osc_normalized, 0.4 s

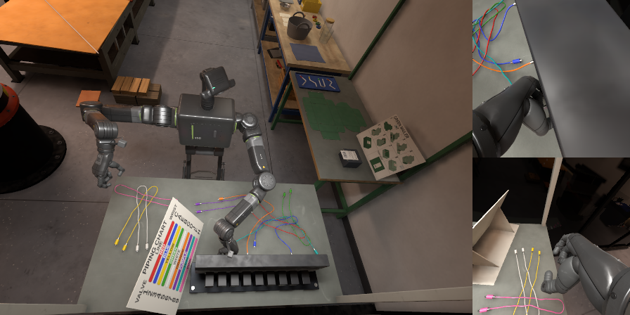R 370 -367 1169, 17 31 -94, 87 -50 -1, 25, tips 16 19 106, 16 74 108, 6 44 74, -10 40 66, -21 39 60. L 625 126 896, 37 -39 -85, 6 -90 44, 5, tips 18 -32 106, 18 -59 108, 6 -46 62, -10 -44 55, -22 -42 50. Base. Camera 821 5 2057, -56 14 -81, 3 99 15

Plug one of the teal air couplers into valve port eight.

[0.000, 0.000, 0.000, 0.000, 0.000, 0.000, 0.48, 0.000, 0.000, 0.000, 0.000, 0.000, 0.000, 0.000, 0.000, 0.000, 0.000, 0.000, 0.000, 0.000, 0.000, 0.000, -0.060, 0.038, 0.103, 0.021, 0.001, -0.030, 0.66, -0.012, 0.030, -0.002, -0.009, -0.057, 0.000, 0.000, 0.003, 0.044, 0.001, 0.018, 0.051, 0.002, 0.012, 0.033, 0.000, 0.000, 0.000]
